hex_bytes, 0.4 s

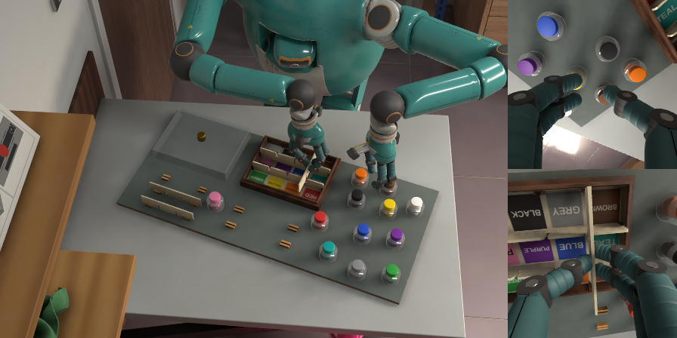R 91 1498 1174, 10 99 -6, 91 -12 -40, 0, tips 0 -7 144, 12 7 146, -12 7 146. L 240 1431 1082, -1 100 0, -37 0 93, 22, tips 0 20 145, 12 -19 147, -12 -19 147. Base. Camera 1577, -2 79 61, 100 3 0

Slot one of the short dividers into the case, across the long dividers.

8017ED878800800800FFF8007F3801800800800800800800800800800800800800D27800800800800800800800800800800800800
